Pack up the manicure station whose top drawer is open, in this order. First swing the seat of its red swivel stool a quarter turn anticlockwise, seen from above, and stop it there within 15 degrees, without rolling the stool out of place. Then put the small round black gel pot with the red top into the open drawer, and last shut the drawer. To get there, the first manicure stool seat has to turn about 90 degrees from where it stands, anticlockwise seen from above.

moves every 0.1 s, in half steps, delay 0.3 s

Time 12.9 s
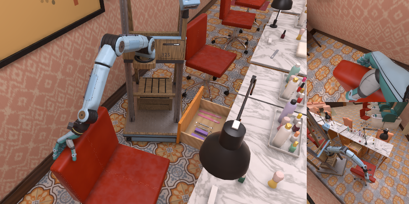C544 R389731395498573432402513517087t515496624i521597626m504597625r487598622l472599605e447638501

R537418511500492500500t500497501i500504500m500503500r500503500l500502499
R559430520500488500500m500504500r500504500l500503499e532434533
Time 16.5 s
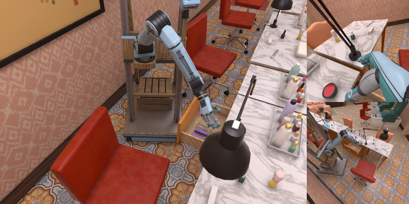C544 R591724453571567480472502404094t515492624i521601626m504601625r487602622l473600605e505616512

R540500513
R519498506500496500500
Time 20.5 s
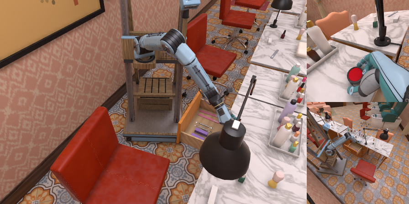C544 R617742456574567488485500401041t515507625i515582626m506544574r490540566l479539559e523636504

R501498502t500502500i500496500l500500499
Rt500503500
Ri500496500
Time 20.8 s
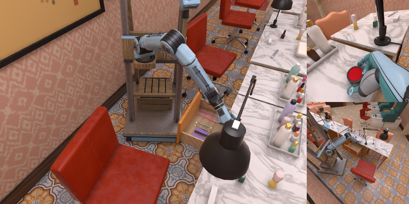C544 R617742456574567488485500401045t515506625i515587626m506544575r490540566l479539560e523637504

Ri500496500
Rt500502500i500496500
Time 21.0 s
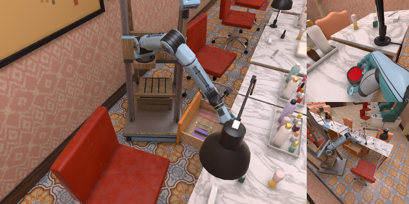C544 R617742456574567488485500401042t515507625i515584626m506544575r490540566l479539560e523637504

Rt500502500i500495500
Rt500503500i500495500
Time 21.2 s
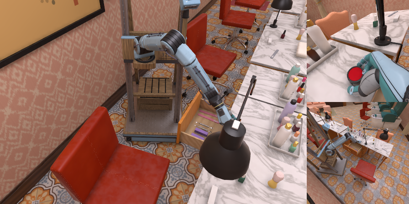C544 R617742456574567488485500401039t515509625i515581626m506544575r490540566l479539559e523637504

Rt500503500i500495500
Rt500503500i500494500
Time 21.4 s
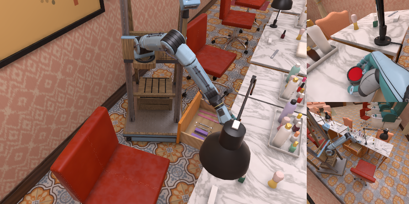C544 R617742456574567488485500401037t515509625i515580626m506544575r490540566l479539559e523637504

Rt500499500i500499500
Rt500507499i500492498m500500499r500500499
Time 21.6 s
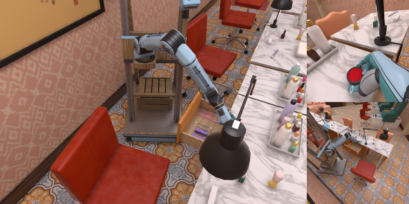C544 R617742456574567488485500401034t515511625i515576626m506544575r490540566l479539559e523637504

Rt501515498i501485497m500500497r500500497l500500498
Rt501522497i502480495l501500497
R496492502m500500497r500500497
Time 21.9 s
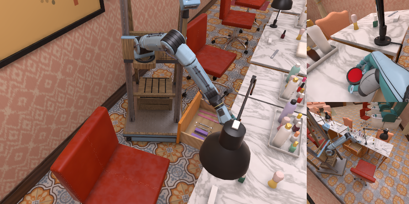C544 R617742456574567488485500401034t515511625i515575626m506544575r490540566l479539559e523637504

R495482503t501522496i502479495m500500497r500500497l501501497
R490466503m500500497r500500497
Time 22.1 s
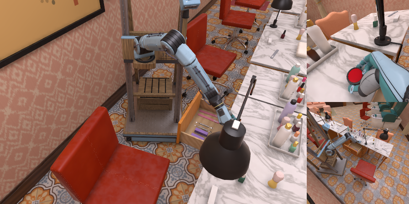C544 R617742456574567488485500401031t515512624i515573625m506544573r490540565l479539558e523637504

R487448504i503479495m500500497r500500497l500500498
R485442505t502521497m500500497r500500497l500500498
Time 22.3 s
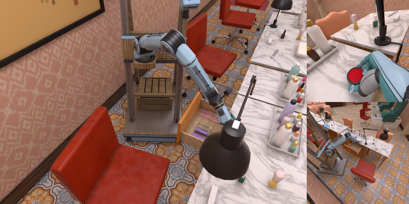C544 R617742456574567488485500401031t515513624i515573625m506544571r490540563l479539557e523636504

R487446504
R490462503m500500497r500501497l500501498
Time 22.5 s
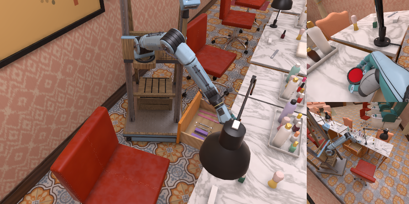C544 R616740456574567488485500401030t515513624i514573625m506544569r490540561l479540555e522635505

R495478503
R496488502m500500497
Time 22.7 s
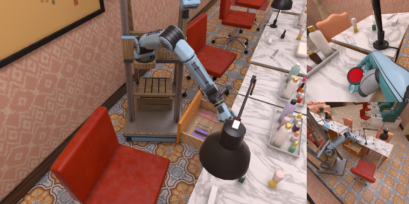C544 R615735456574567488485500401030t515513624i515573625m506544568r491540560l479540554e521631507

Rm500501498r499501499l500501499
hold
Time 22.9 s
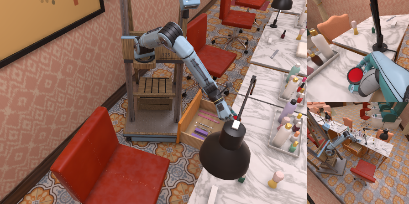C544 R614732457574567488485500401031t515513624i515573625m506544566r491540558l479540553e520628508

hold
R493498513500504500500r500501499
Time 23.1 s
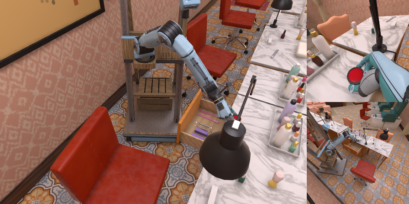C544 R614731457574567488485500401031t515513624i515573625m506544564r491541557l479541552e519627509

R487498527500508500500
R475496553500514500500
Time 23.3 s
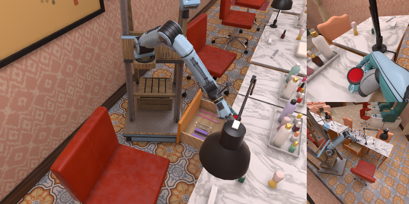C544 R614731457574567488485500401031t515513624i515573625m506545563r490542557l478541551e519627509

R464498576500520500500
R455500598500526500500
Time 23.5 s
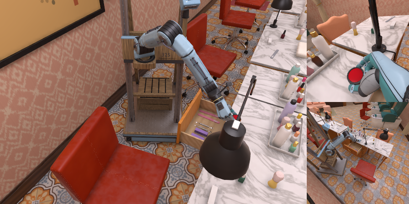C544 R614731457573567488484500401031t515513624i515573625m506545563r490542556l478541551e519627509

R452510609501530502500
R456530605501530502500
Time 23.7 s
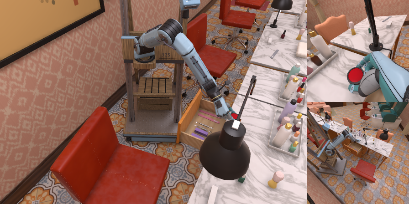C544 R611731461573567485479500402031t515513624i515573625m506545563r490542556l478541551e520625510

R468554592501528502500
R484586571500524500500
